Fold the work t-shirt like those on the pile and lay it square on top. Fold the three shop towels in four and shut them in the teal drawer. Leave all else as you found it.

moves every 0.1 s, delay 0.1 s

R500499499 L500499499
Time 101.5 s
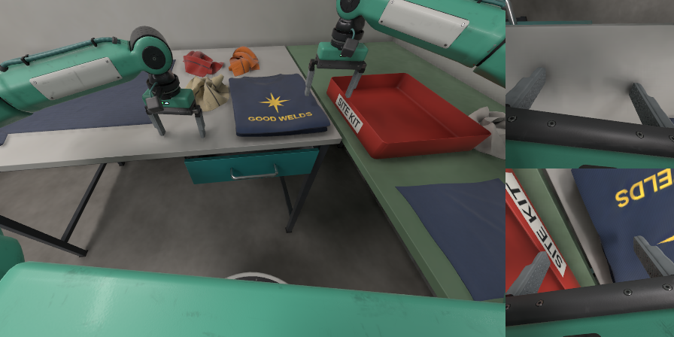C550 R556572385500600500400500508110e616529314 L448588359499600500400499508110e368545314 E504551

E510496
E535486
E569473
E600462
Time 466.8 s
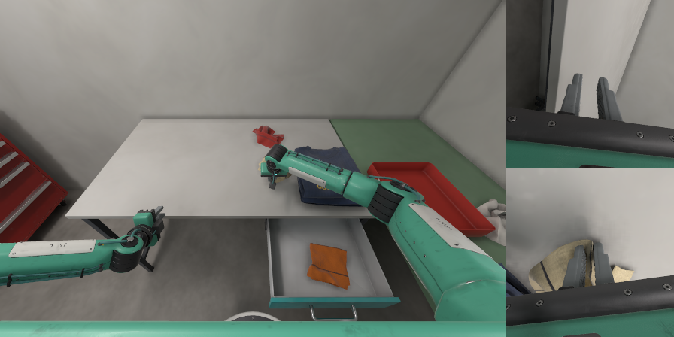C544 R523665400500595531400501499011e593600322 L412651349494546589497411546020e345574270 E500545

hold
R501501499500500501495
R501501499500500501495
hold
hold
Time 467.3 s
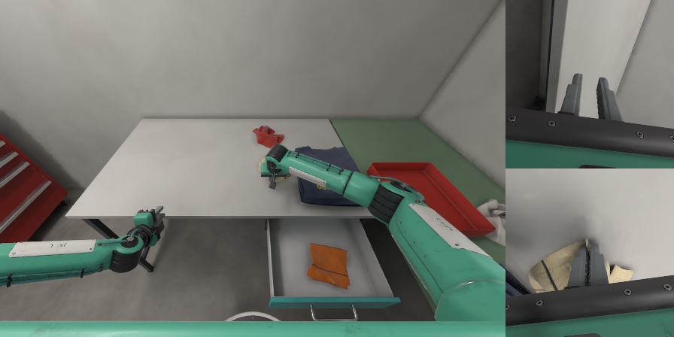C544 R523665400499595531400500499003e593600322 L412651349494546589497411546020e345574270 E500545

hold
hold
hold
hold
hold
hold
R501502499
hold
hold
R501501499
hold
hold
hold
hold
hold
hold
hold
R501502499
hold
hold
R501501499
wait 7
R501502499
hold
hold
R501501499
hold
hold
hold
hold
hold
hold
R501502499
hold
hold
R501501499
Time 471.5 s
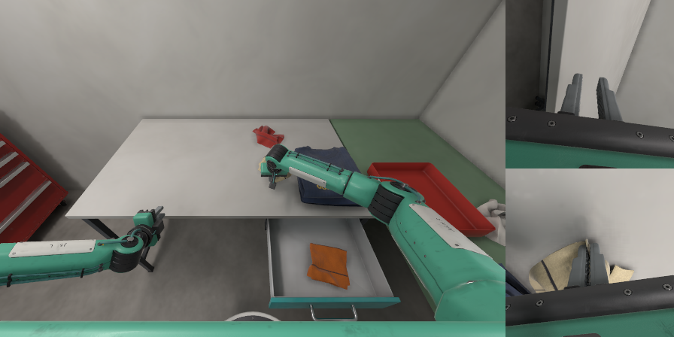C544 R523665400499595531400500499003e593600322 L412651349494546589497411546020e345574270 E500545

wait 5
R501502499
hold
hold
R501501499
hold
hold
R501500499
hold
R501499499
hold
hold
hold
R498491499 L500497501498502499500
R495481500 L500494504495504497500
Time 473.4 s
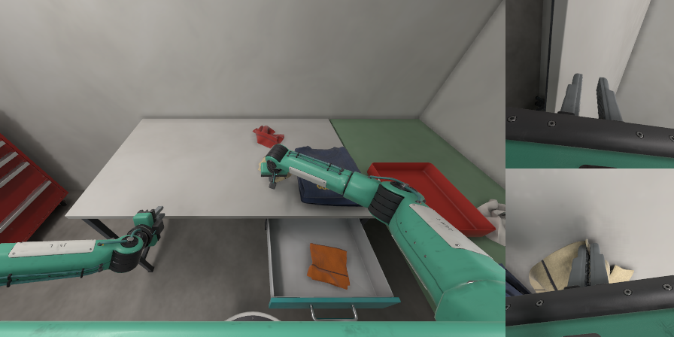C544 R523664399500595531400500499003e593600322 L412651349495546588497411546020e345573270 E500545

R492471502 L499491506493505495500
R490464502500499499500 L499489506491506494500
R488458501499496498500 L499487507488507493500
R486454501499492498500e490476513 L500486509487508492503
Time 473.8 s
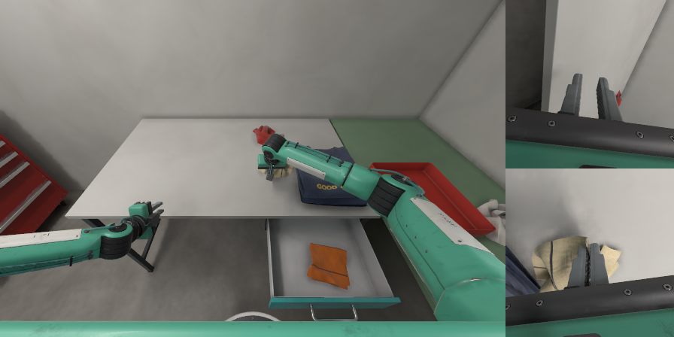C544 R519651400500595531400501498003e592596324 L412648352506557582494418557020e343568265 E500545

R484453501500489497500e490473513 L502485509487508492500
R483454501500487496500 L502485508487508492500
R482455499499486495500 L503485508487508492500
R482455499499486495500 L504485508487507492500
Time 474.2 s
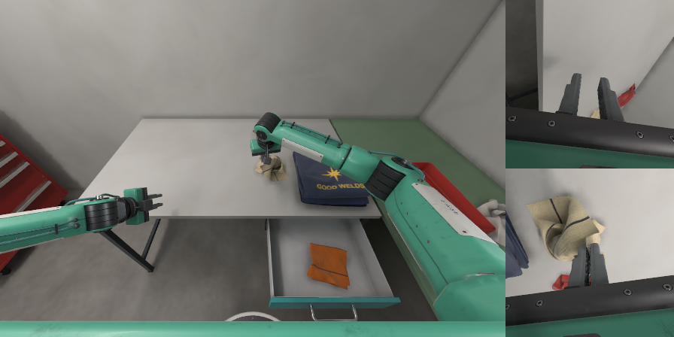C544 R512632401500595530402506481003e588585329 L412642356522570568493432573023e341561261 E500545

R483457498500487496500 L505485507488507492500
R485459498500487496500 L504486506488507492500
R486458496499486496500 L504487506488507492500
R486458496499485496500e486472507 L505486506488507492500e504494513
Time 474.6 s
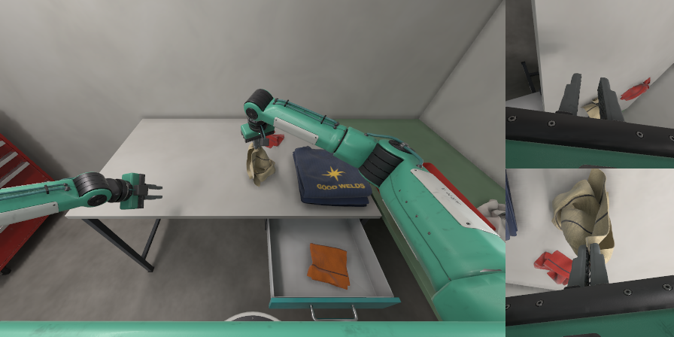C544 R504614401500596529408512462003e582575333 L413636359538577551493447584023e342553264 E500545

R486457495500483495500 L506485506489506490503e503502510
R486457494500483495500 L508484506491503487500
R486457493499483495500 L509483507492501485500
R486457492499482495500 L510482508493499484500
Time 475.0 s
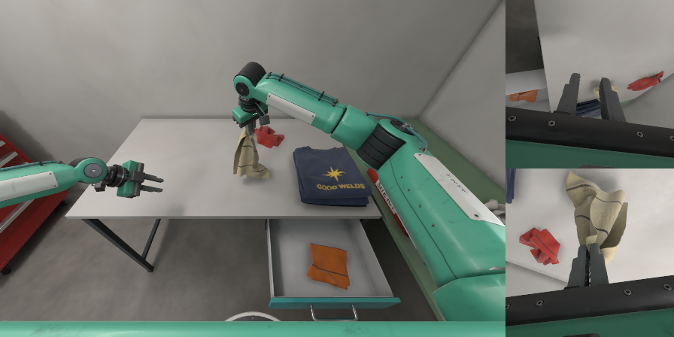C544 R498596399500596528422517440003e577563336 L416630363554576537492461592026e343552267 E500545

R487458491499483495500 L511482508493499483500
R487458489499483496500 L512482507493499483500
R487459488499483496500 L513482507493499483503
R487459487500482495500 L514482507494499483500
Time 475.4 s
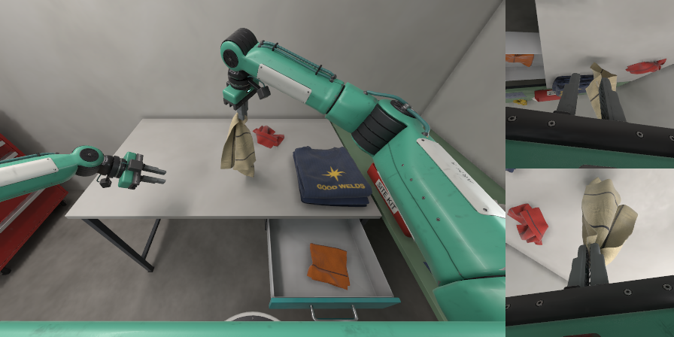C544 R491578395499596526441521422003e570553336 L420623367571564530483474595026e344555270 E500545

R488461487500483495500 L515482507494499484500
R488460486499483495500e482473497 L516481507493499484500
R490463486499483495500e485473496 L515482506494499484500e504513512
R491467486499485496500e488470494 L514485505495499486500e504517509
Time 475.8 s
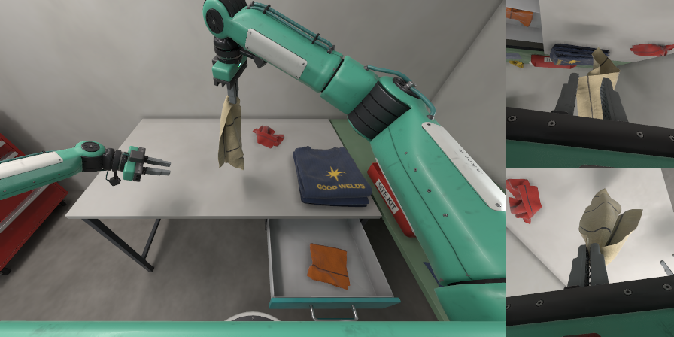C544 R486561390500597525465523409003e564542336 L426615370584548526477489597029e346559274 E500545

R493472488499488497500e491472494 L512487504495499488500e503516509
R495478490500490498500e492481495 L510489503496500491500e505512506
R497486493500493498500 L507493502498500494500
R500494496
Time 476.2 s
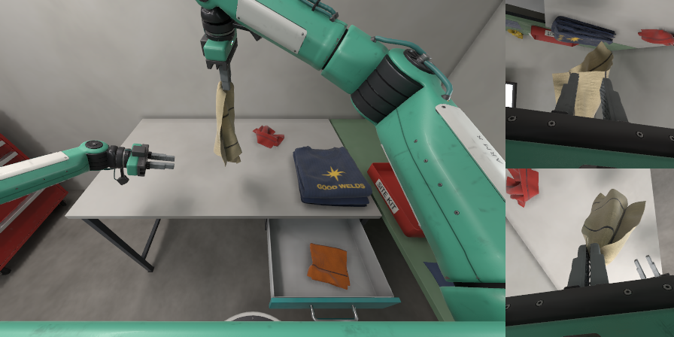C544 R482550386500597524483524404003e561530333 L431610372591535524475499597029e347564276 E500545

L502498500
hold
hold
hold
